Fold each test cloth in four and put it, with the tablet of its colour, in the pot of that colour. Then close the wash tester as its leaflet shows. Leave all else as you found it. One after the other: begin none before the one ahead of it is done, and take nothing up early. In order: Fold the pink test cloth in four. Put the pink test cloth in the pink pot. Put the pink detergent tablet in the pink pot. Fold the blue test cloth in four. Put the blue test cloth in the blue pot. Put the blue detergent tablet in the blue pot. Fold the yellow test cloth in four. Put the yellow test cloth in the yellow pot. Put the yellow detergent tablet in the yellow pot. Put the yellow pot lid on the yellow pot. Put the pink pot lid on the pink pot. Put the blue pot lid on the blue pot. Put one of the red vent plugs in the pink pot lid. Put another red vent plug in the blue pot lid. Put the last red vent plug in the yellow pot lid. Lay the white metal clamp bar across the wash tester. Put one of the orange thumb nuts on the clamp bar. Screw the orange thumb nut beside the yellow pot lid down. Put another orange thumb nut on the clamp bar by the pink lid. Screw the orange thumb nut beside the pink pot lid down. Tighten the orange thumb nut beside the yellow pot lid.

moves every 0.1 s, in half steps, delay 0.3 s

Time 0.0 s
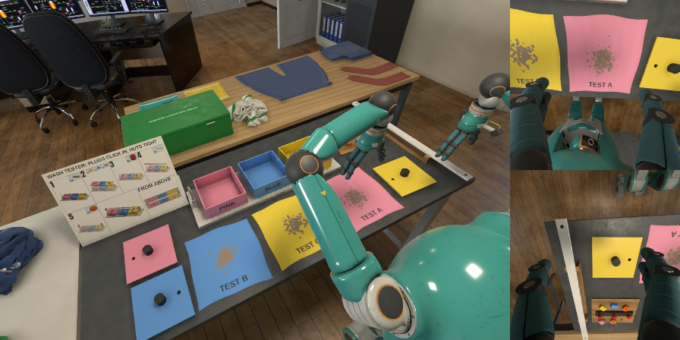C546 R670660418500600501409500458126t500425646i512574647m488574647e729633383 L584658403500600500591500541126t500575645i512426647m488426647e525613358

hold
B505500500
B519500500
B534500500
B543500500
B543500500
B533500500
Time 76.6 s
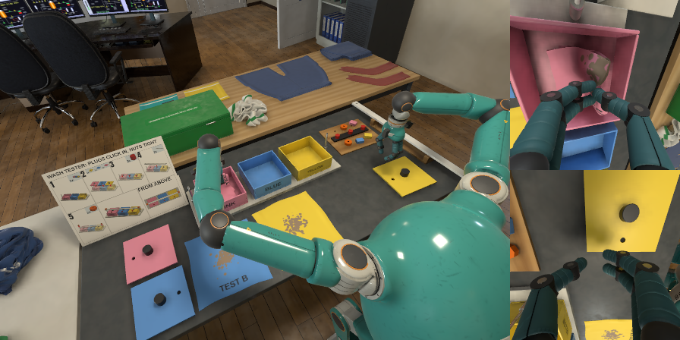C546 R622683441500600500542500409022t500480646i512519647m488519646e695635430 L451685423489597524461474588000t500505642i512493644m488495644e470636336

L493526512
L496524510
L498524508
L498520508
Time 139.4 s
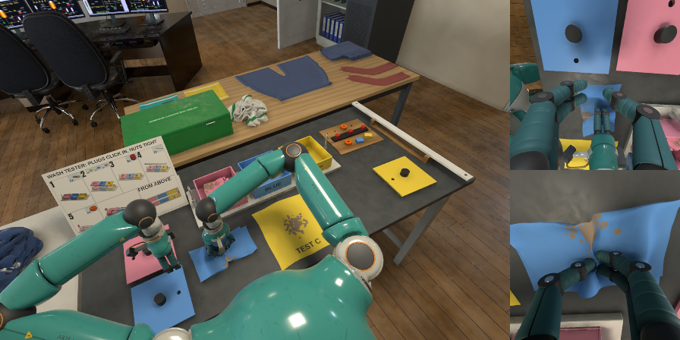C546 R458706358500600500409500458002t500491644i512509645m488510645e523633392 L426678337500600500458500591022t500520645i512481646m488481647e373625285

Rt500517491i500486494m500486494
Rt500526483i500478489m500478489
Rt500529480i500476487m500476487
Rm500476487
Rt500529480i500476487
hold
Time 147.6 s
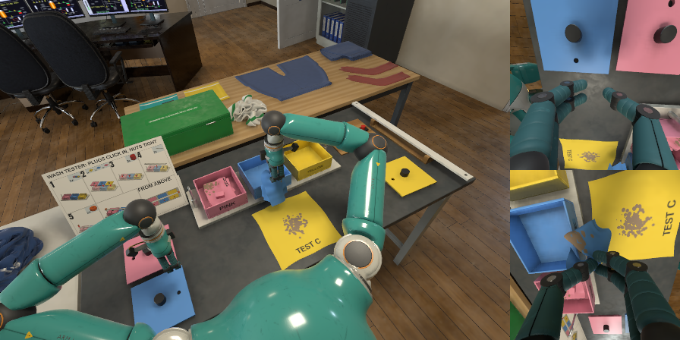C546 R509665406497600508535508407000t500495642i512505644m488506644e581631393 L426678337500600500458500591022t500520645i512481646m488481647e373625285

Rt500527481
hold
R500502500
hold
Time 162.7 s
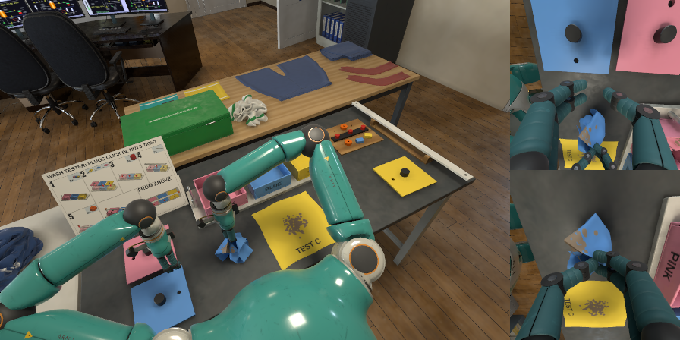C546 R468685360500600500458500591000t500496642i512505644m488506645e536618390 L426678337500600500458500591022t500520645i512481646m488481647e373625285

R489526523
R491526524e496512504
R489524525e494510502
R489524525
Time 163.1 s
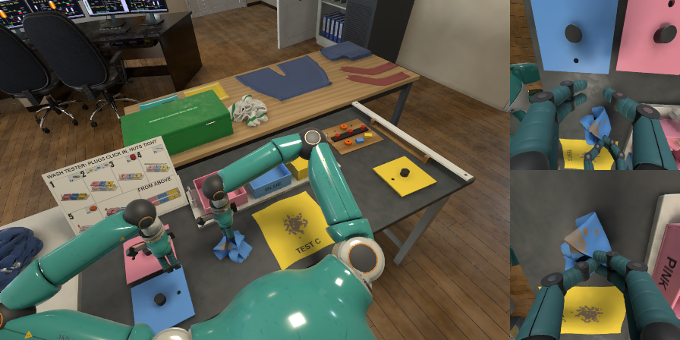C546 R465691365500600500458500591000t500496642i512505644m488506645e535622392 L426678337500600500458500591022t500520645i512481646m488481647e373625285

R489524525
R489524525
R489522527
R489522527
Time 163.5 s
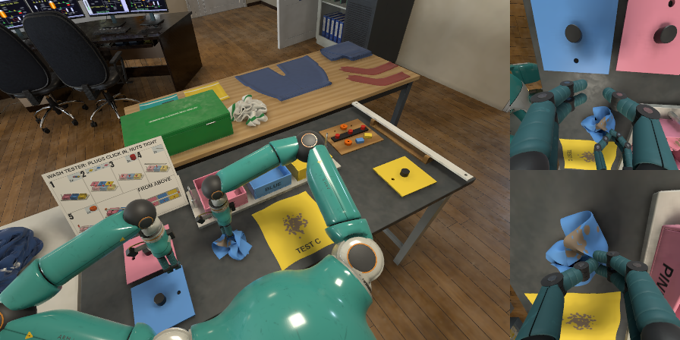C546 R463696371500600500458500591000t500496642i512505644m488506645e533625393 L426678337500600500458500591022t500520645i512481646m488481647e373625285

R487520527502500500500
R487518527
R489516527500500500500
R491512524
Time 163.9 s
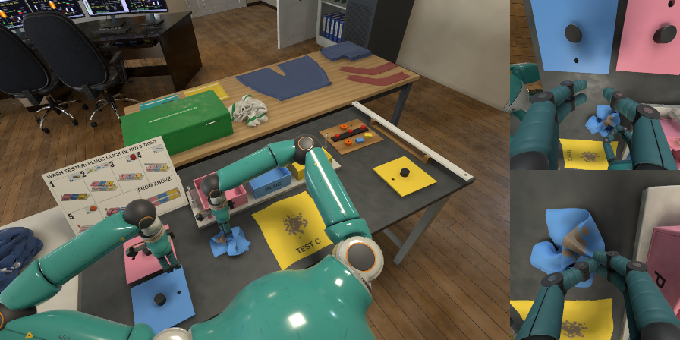C546 R460701377500600500458500591000t500496642i512505644m488506645e532629394 L426678337500600500458500591022t500520645i512481646m488481647e373625285

R491508516
R494504510
hold
R500502502
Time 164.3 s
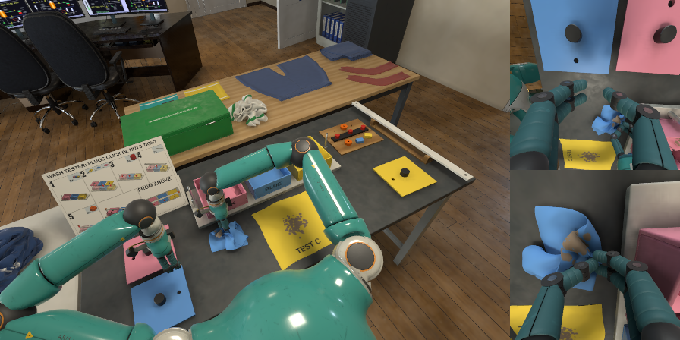C546 R458703382500600500458500591000t500496642i512505644m488506645e530632394 L426678337500600500458500591022t500520645i512481646m488481647e373625285

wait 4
Rt500521486i500482490m500481489
R500500500t500504496i500497497m500496496
Rt500486503i500512502m500511501
Rt500482504i500515502m500515502
Rt500480504i500517502m500516502
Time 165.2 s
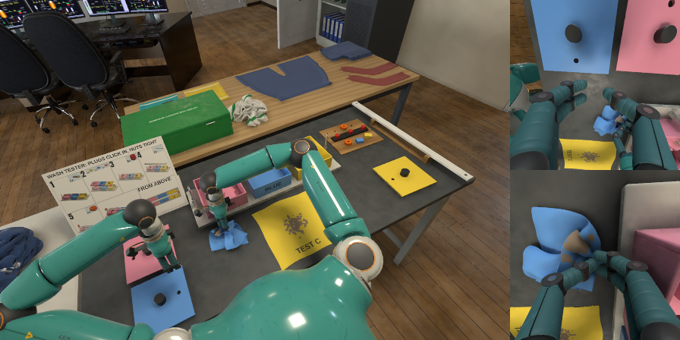C546 R457704383500600500458500591000t500496642i512505645m488506645e530632394 L426678337500600500458500591022t500520645i512481646m488481647e373625285

Rt500490502i500515502m500515502
Rt500497500i500513501m500513501
Rt500501500i500511501m500511501
R493494514i500510501m500510501
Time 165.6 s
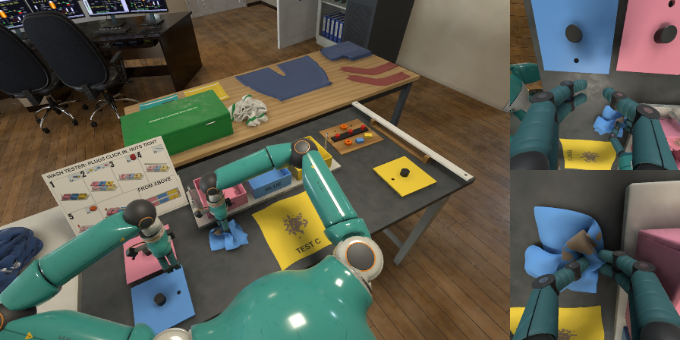C546 R458704381500600500458500591021t500478645i512516646m488516646e530632394 L426678337500600500458500591022t500520645i512481646m488481647e374625285

R493490516m500509501
R491486518i500509501
R493484518m500508500
R493474518
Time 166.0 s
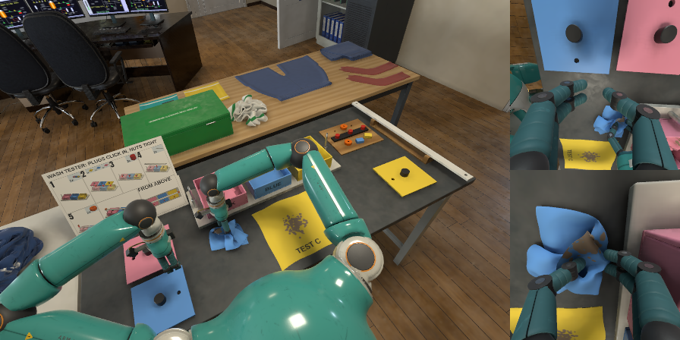C546 R458704381500600500458500591026t500478645i512521646m488521647e530632394 L426677337500600500458500591022t500520645i512481646m488481647e373625285

R495464518e502480494
R497454516i500506500
R499450516i500503500m500505500
R504448510t500503499i500498499m500499499
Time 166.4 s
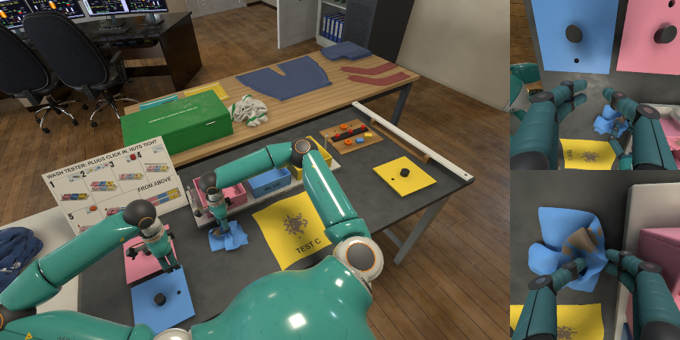C546 R458701382500600500457500590028t500478645i512523647m488522647e531630394 L426677337500600500458500591022t500520645i512481646m488481647e373625285

R510454500t500509497i500490498m500491498
R515454489t500517493i500483495m500483495
R519456483t500522490i500480493m500480494
R523462481t500492503i500504502m500504502
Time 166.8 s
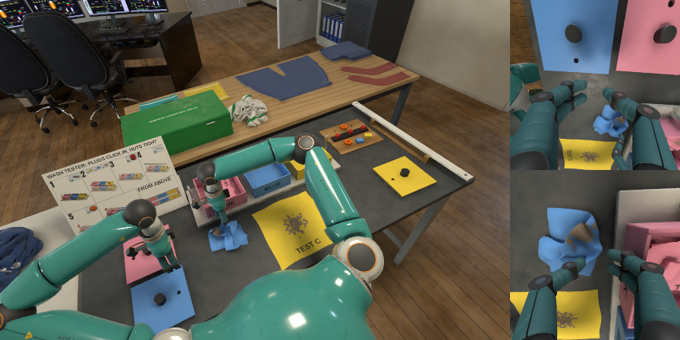C546 R459691383500600501458499591027t500479645i512524647m488523646e533625393 L426678337500600500458500591022t500520645i512481646m488481647e373625285

R523468479i500510504e520474493
R519476485
R511484488
R506492494
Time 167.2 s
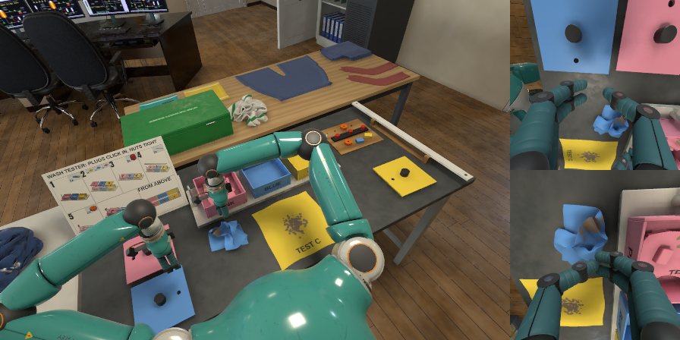C546 R463682380500600500458500591005t500490641i512512644m488512644e538620391 L426678337500600500458500591022t500520645i512481646m488481647e373625285

hold
hold
R504500500500496500500 L502500502
R512498501500492500500 L506500506
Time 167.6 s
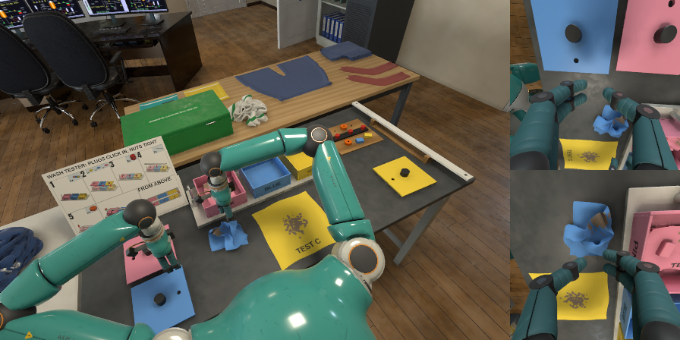C546 R465679377500600500458500591024t500479645i512520646m488520646e539618391 L426678337500600500458500591022t500520645i512481646m488481647e373625285

R522494501500484500500 L511502513
R532492502500478500500 L515504519
R540490502500472500500 L519506521500498500500
R546488502500466500500 L523506523
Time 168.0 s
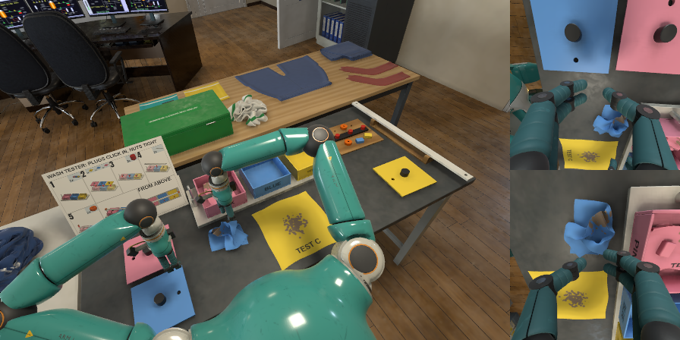C546 R467678378500600500454500589024t500479645i512520646m488520646e542619391 L427678338500600500458500591022t500520645i512481646m488481647e374625287

R546488502500466500500 L523508525
R544490502500466500500 L521510525
R542492500498466500500 L519510523500498500500
R538492500498466500500e536502500 L521510523t500501500
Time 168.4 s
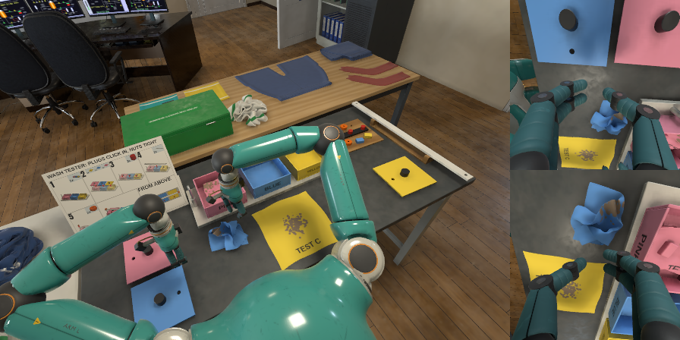C546 R476676378500600501435499576024t500479645i512520646m488520646e551619393 L432679343500600500457500590022t500520645i512481646m488481647e376624295

R536494500500466498500e534498498 L521512523e515494529
R536494498500466498500 L519512523502498500500
R534496498500466500500 L517512521
R532498498500466500500 L519514521
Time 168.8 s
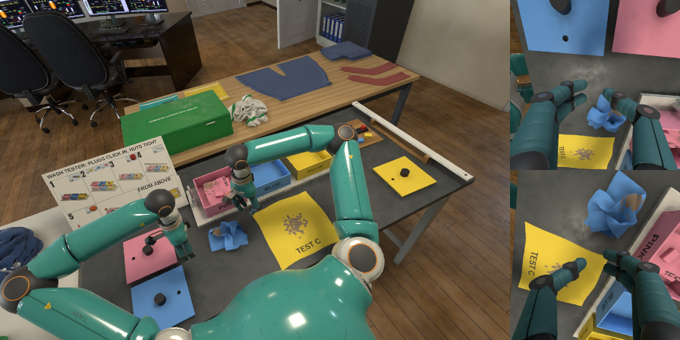C546 R485674378500600500418500557024t500479645i512520646m488520646e559620393 L436681348500600499456501590022t500520645i512481646m488481647e379624302

R530500497500466500500 L519514521
R528500497500466500500 L517514519500498500500i500499500m500499500
R528500497500466500500 L515516519
R528500497500466500500 L515516519
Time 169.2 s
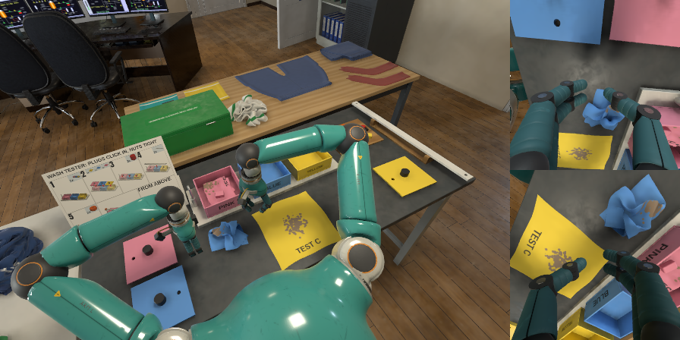C546 R493674378500600500406500534024t500479645i512520646m488520646e566622393 L440684353500600500456500590023t500521645i512481646m488481647e382624308

R526500497498466500500 L515518519
R524500497498466500500 L515520519
R524500497500466500500e522502495 L515522519
R524500495500466500500e522500493 L515522519
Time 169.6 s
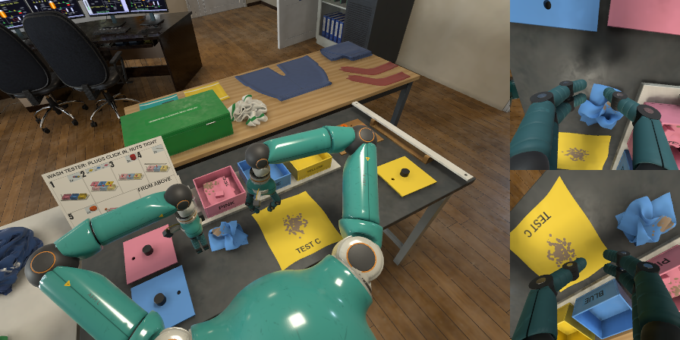C546 R499674377500600500400500508024t500479645i512520646m488520646e572624392 L444688357500600500455500589024t500521645i512480647m488480647e384626313

R522500495500466500500e520504495 L513524517
R520500495500466500500e516508497 L511526515
R516500497500470500500e514504497 L511524515
R512500497500474500500 L509520512
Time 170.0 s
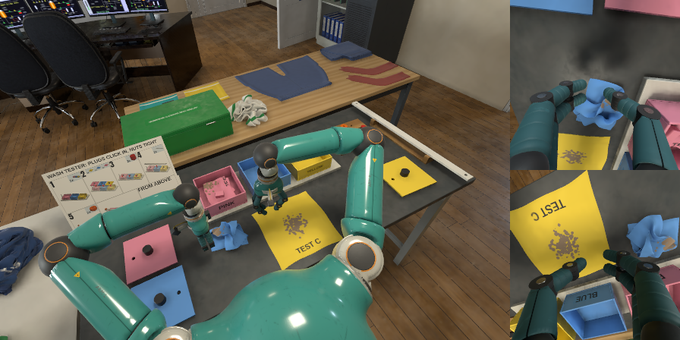C546 R504674376500600500402500482024t500479645i512520646m488520646e577625391 L447692361500600500455500589024t500521645i512480647m488480647e387628318

R508500496500482500500 L508514508
R504500496500490500500 L504510504
R502500498500494500500
hold
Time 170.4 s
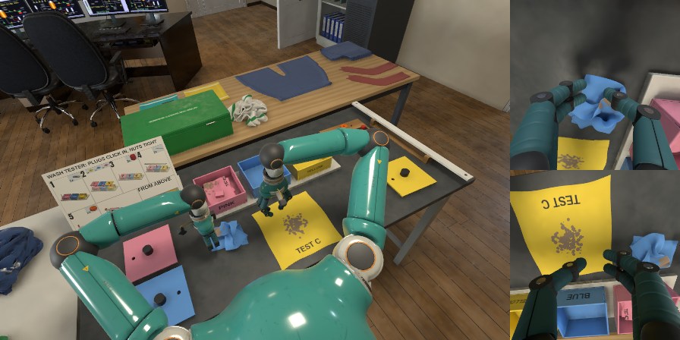C546 R507674375500600500408500461024t500479645i512520646m488520646e580626391 L449697364500600500455500589024t500521645i512480647m488480647e389630322

hold
L500506500
L500512502
L500516502
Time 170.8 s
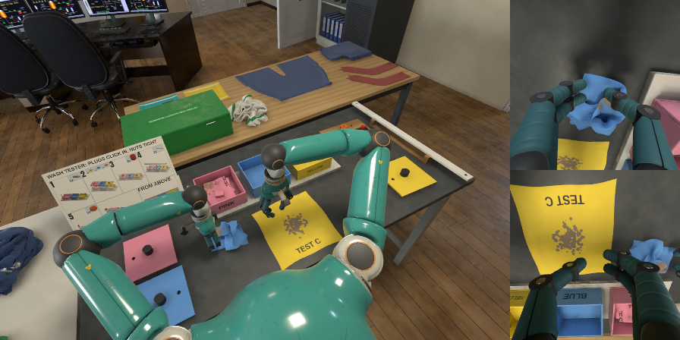C546 R508674375500600500409500457024t500479645i512520646m488520646e580626391 L449698365500600500455500589024t500521645i512480647m488480647e389630322

L500516504
L502516502
L500516502
L500516502
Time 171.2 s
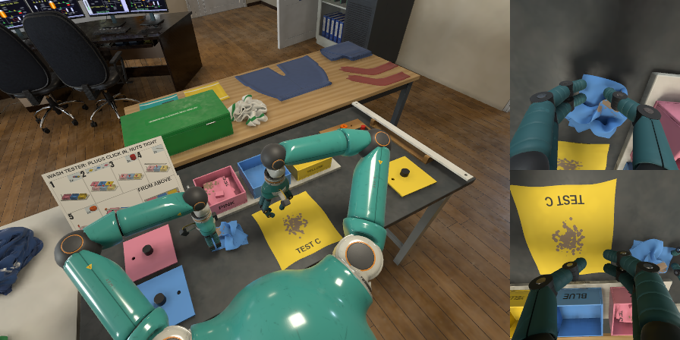C546 R508674375500600500409500458024t500479645i512520646m488520646e580626391 L449701365500600500455500589024t500521645i512480647m488480647e389632323

L500516504
L500514504
L500514502
hold
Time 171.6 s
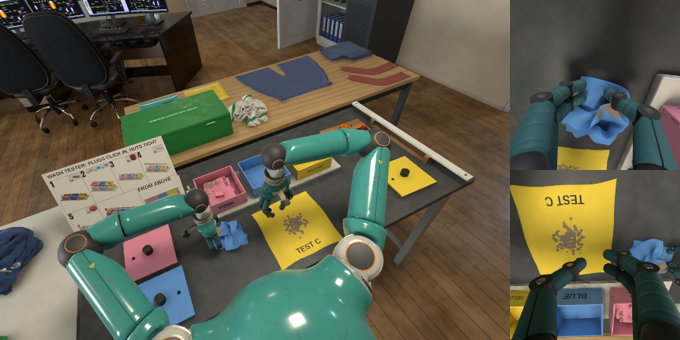C546 R508674375500600500409500458024t500479645i512520646m488520646e580626391 L450704366500600500455500589024t500521645i512480647m488480647e389634324

L500506500
hold
hold
Lt500497500i500502500m500502500
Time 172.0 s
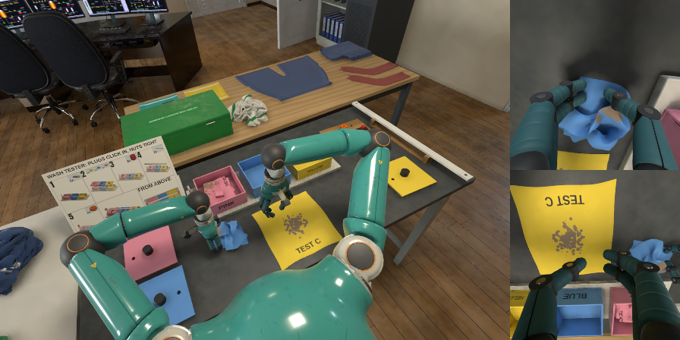C546 R508674375500600500409500458024t500479645i512520646m488520646e580626391 L450706366500600500455500589023t500521645i512480646m488480646e389634324

Lt500489497i500508498m500508498
Lt500482493i500513496m500514496
Li500512496m500513496
Lt500494498i500506499m500506499
Lt500501502i500501501m500500501
Lt500502502i500499501m500499501
Lt500506503i500496502m500496502
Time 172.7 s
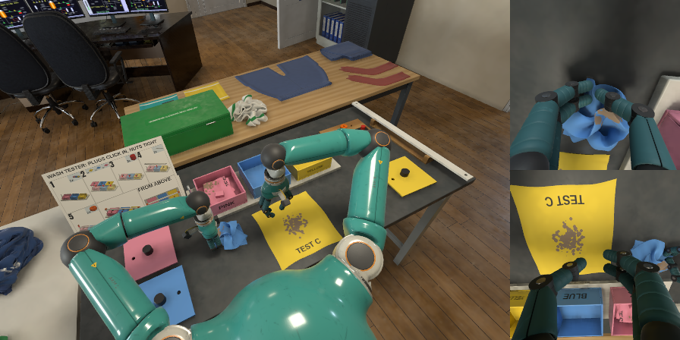C546 R508674375500600500409500458024t500479645i512520646m488520646e580626391 L450706366500600500455500589000t500506640i512491643m488491643e389635324

Lt500510503i500493502m500493502
Lt500510503i500492502m500492502
Lt500509503i500492502m500492502
Lt500507502i500493502m500493502
Lt500504502i500495502m500495502
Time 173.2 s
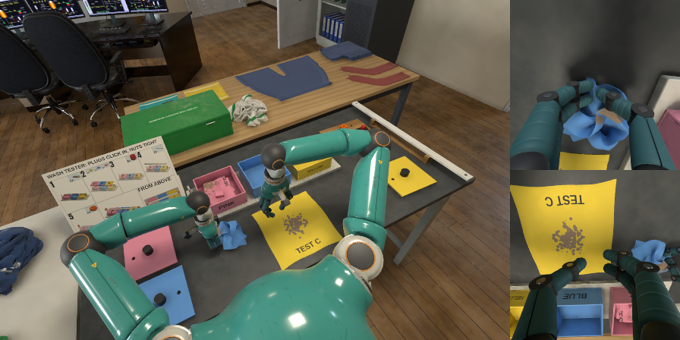C546 R508674375500600500409500458024t500479645i512520646m488520646e580626391 L450706366500600500455500589008t500513644i512488645m488488645e389634324

Lt500498500i500500501m500500501
Lt500491497i500506498m500506498
Lt500485494i500511496m500511496
Lt500484492i500513495m500513495
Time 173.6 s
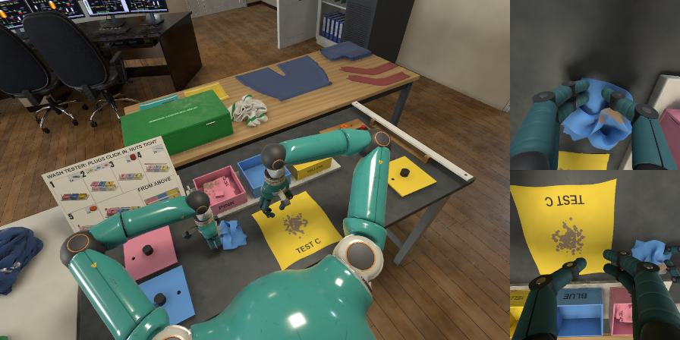C546 R508674375500600500409500458024t500479645i512520646m488520646e580626391 L450706366500600500455500589016t500517645i512484646m488484646e389634324

Lt500490496i500508498m500508498
Lt500497500i500503500m500503500
hold
Lt500499500i500501500m500501500
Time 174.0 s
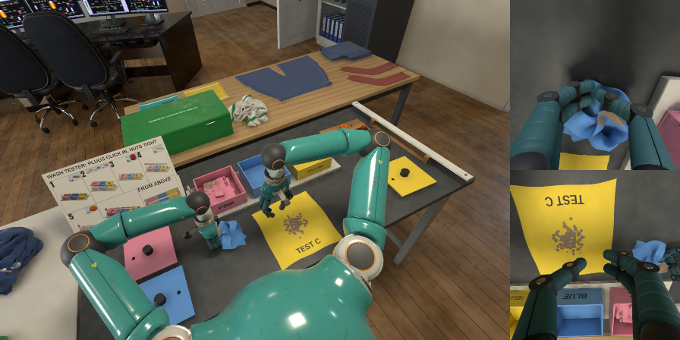C546 R508674375500600500409500458024t500479645i512520646m488520646e580626391 L450706366500600500455500589000t500507642i512492644m488492644e389635324

Lt500498500i500502500m500502500
Lt500500501i500501500m500501500
Lt500495498i500504499m500504499
Lt500494497i500506498m500505498
Lt500488494i500510496m500510496
Lt500487494i500511496m500511496
Lt500479487i500518491m500517492
Lt500473481i500523487m500523488
Lt500472480i500524486m500523487
Li500523487
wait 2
L500496500
L500490500
L500478500
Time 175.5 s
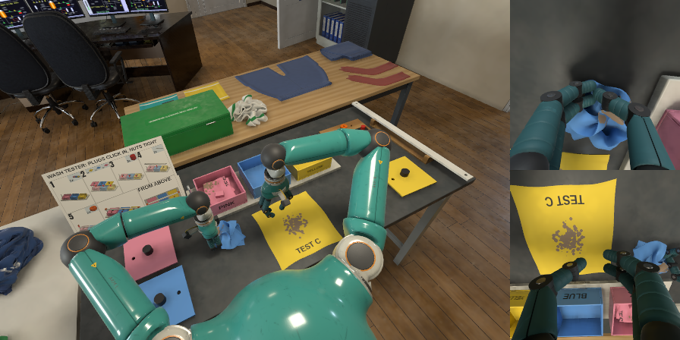C546 R508674375500600500409500458024t500479645i512520646m488520646e580626391 L450706366500600500455500589000t500506642i512494644m488495644e389635324

L502466498
L502456498t500474482e506470492
L502450498e504470490
L504448496m500523487e504476492
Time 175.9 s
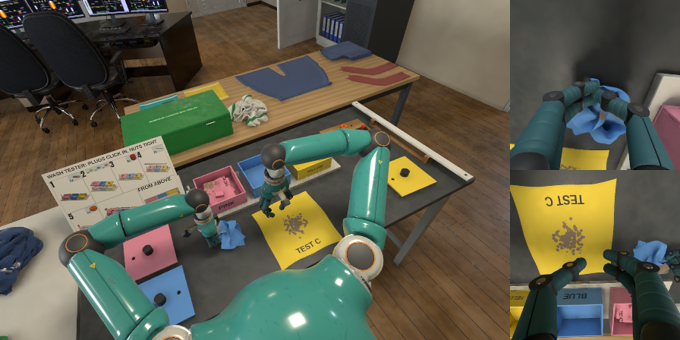C546 R508674375500600500409500458024t500479645i512520646m488520646e580626391 L450702366500600500455500589000t500504641i512498642m488494644e389632324

L504448496500504500500e504478492
L504448496500512500500e504478492
L506448496498518500500i500519489e506478494
L508450496498522500500
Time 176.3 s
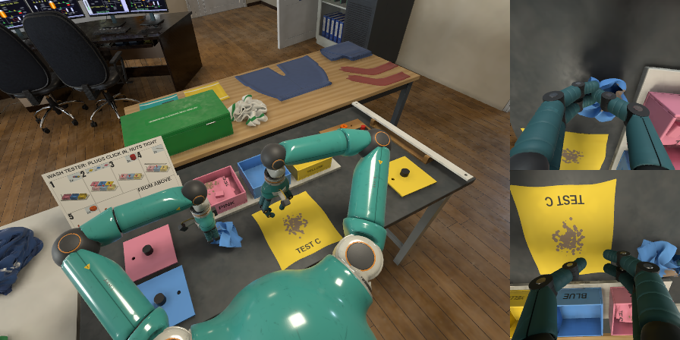C546 R508674375500600500409500458024t500479645i512520646m488520646e580626391 L451691365500600501456500590000t500504641i512498643m488494644e390626322

L510450494500524500500
L510450494500522500500
L508450494500522500500
L508450496500522500500
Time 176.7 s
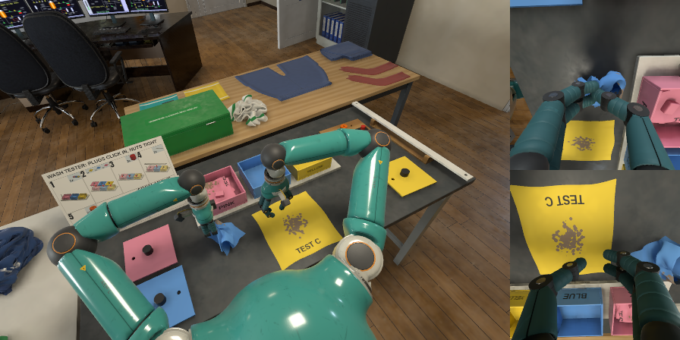C546 R508674375500600500409500458024t500479645i512520646m488520646e580626391 L452679364500600500470500596000t500504642i512497643m488494644e391622320

L508450496500522500500
L506450496500522500500
L504448498500522500500t500481487i500515492m500518490
L504448500500520500500t500481486
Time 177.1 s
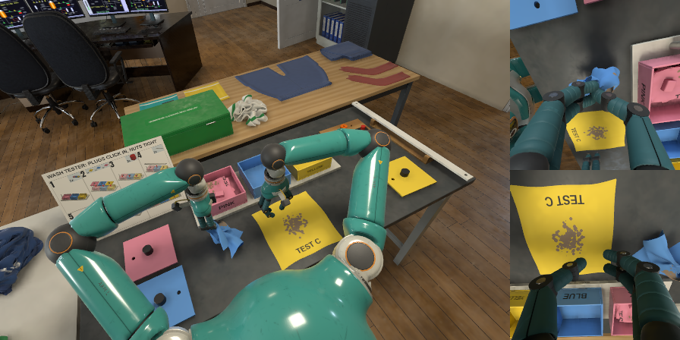C546 R508674375500600500409500458024t500479645i512520646m488520646e580626391 L454668363500600500487500599000t500497638i512502640m488500642e393618320

L504450498500520500500t500509507i500494506m500496505
L504450498500520500500t500508505i500494504m500496503
L504450498500518500500t500492496i500506498m500508496e514478497
L502470498500512500500t500478485i500518489m500521487
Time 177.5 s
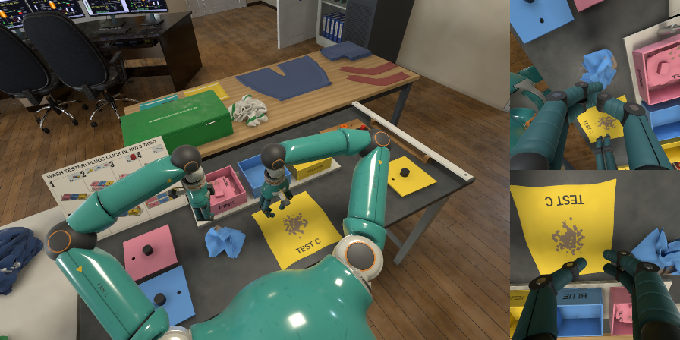C546 R508674375500600500409500458024t500479645i512520646m488520646e580626391 L455657362500600500503500600000t500498640i512502642m488499644e396615320

L500490500t500478484i500519488m500522487
Lt500485489i500513493m500515492
Lt500490493i500508496m500510495
R496500498500498500500 L496502498t500496497i500503499m500505498
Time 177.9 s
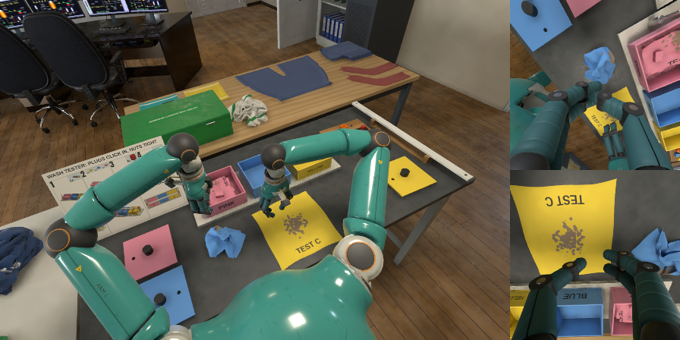C546 R508674375500600500409500458024t500479645i512520646m488520646e580626391 L456650362500600500512500599000t500497640i512502643m488501643e397612319

R492502496500494500500t500499500i500501500m500501500 L492504494500496500500t500500499i500499501m500501500
R482504489500486500500 L482508489500492500500t500502500i500497501m500499500
R473506483500478500500t500498500i500502500m500502500 L473512483500488500500t500506502i500494503m500495502
R463508478500472500500i500502500 L465516478500484500500t500518504i500483504m500485503
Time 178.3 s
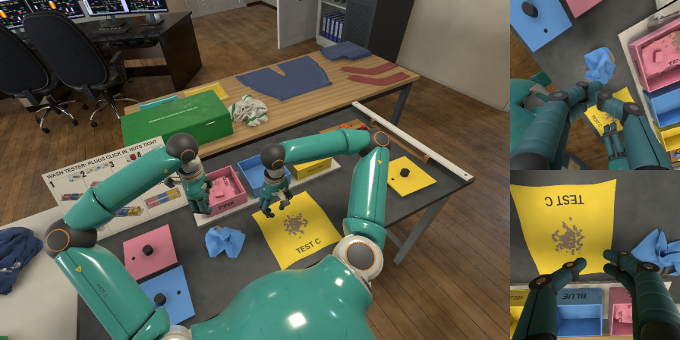C546 R507674375500600500410500456024t500479645i512520647m488520646e579626391 L455650361500600500511500599000t500499641i512501643m488500645e397612319

R459510476500468500500t500498500i500502500m500502500 L461520474500482500500t500515504i500487504m500489503
R459514474500466500500i500502500m500502500 L461526476500480500500t500520504i500480504m500484502
R459516476500466502500t500498500i500502500m500502500 L463528478498480500500t500507501i500493501m500495500
R459516476500466502500i500502500m500502500 L467530480498480500500t500510500i500489500m500490500
